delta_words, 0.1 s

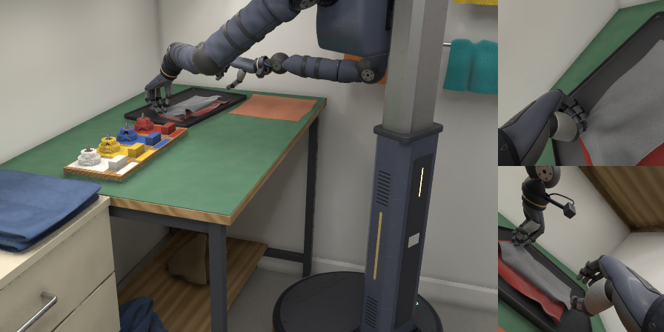R -87 509 2035, -58 76 31, -72 -65 24, 33, tips 15 23 125, 21 70 125, 4 71 126, -12 71 122, -27 73 109. L -289 573 1909, 6 100 -4, 81 -7 -59, 0, tips 15 -43 123, 21 -56 125, 4 -55 124, -13 -53 122, -28 -54 109. Base. Camera 596, 0 38 93, 100 0 0

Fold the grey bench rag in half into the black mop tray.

R open 1t500500500i500500500m500500500r500500500l500500500 L right 1 up 5 tipaway 1t501493497i499506498m500501499r500500500l501500500 B500500500
